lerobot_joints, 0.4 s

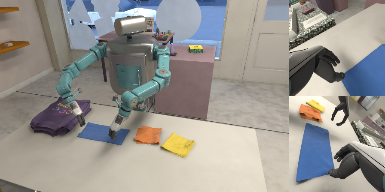R joints 80 25 -71 62 87 -63 -21, 617 -123 891, -14 -1 -99, 60 79 -9, 37, tips 15 21 124, 21 73 125, 4 73 126. L joints 86 20 -78 48 85 -62 29, 662 128 900, -31 -32 -90, -95 10 29, 34, tips 15 -22 124, 21 -71 125, 4 -71 125. Torso joints 277. Base. Camera 1458 607 1618, -82 -31 -48, -33 94 -4
{"right_j1.pos": 80.4, "right_j2.pos": 25.3, "right_j3.pos": -71.1, "right_j4.pos": 62.0, "right_j5.pos": 86.8, "right_j6.pos": -63.5, "right_j7.pos": -20.6, "right_grip.pos": 39, "right_thumb_x.pos": 15.1, "right_thumb_y.pos": 20.9, "right_thumb_z.pos": 124.1, "right_index_x.pos": 21.0, "right_index_y.pos": 73.0, "right_index_z.pos": 125.2, "right_middle_x.pos": 3.9, "right_middle_y.pos": 72.9, "right_middle_z.pos": 125.5, "left_j1.pos": 86.4, "left_j2.pos": 20.0, "left_j3.pos": -78.5, "left_j4.pos": 48.0, "left_j5.pos": 85.2, "left_j6.pos": -61.8, "left_j7.pos": 28.5, "left_grip.pos": 35, "left_thumb_x.pos": 14.6, "left_thumb_y.pos": -22.1, "left_thumb_z.pos": 124.1, "left_index_x.pos": 21.0, "left_index_y.pos": -71.2, "left_index_z.pos": 125.0, "left_middle_x.pos": 4.1, "left_middle_y.pos": -71.3, "left_middle_z.pos": 125.2, "t1.pos": 276.7, "forward.pos": 0.0, "left.pos": 0.0, "turn_left.pos": 0.0}

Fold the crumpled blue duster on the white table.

{"right_j1.pos": 78.3, "right_j2.pos": 24.8, "right_j3.pos": -68.5, "right_j4.pos": 60.0, "right_j5.pos": 91.7, "right_j6.pos": -65.8, "right_j7.pos": -38.1, "right_grip.pos": 39, "right_thumb_x.pos": 15.3, "right_thumb_y.pos": 21.3, "right_thumb_z.pos": 124.1, "right_index_x.pos": 20.9, "right_index_y.pos": 73.1, "right_index_z.pos": 125.1, "right_middle_x.pos": 4.0, "right_middle_y.pos": 72.5, "right_middle_z.pos": 125.5, "left_j1.pos": 86.4, "left_j2.pos": 20.0, "left_j3.pos": -78.5, "left_j4.pos": 48.0, "left_j5.pos": 85.2, "left_j6.pos": -61.8, "left_j7.pos": 28.5, "left_grip.pos": 36, "left_thumb_x.pos": 14.7, "left_thumb_y.pos": -21.9, "left_thumb_z.pos": 124.2, "left_index_x.pos": 20.9, "left_index_y.pos": -70.7, "left_index_z.pos": 125.0, "left_middle_x.pos": 4.1, "left_middle_y.pos": -70.9, "left_middle_z.pos": 125.2, "t1.pos": 276.7, "forward.pos": 0.0, "left.pos": 0.2, "turn_left.pos": 0.0}
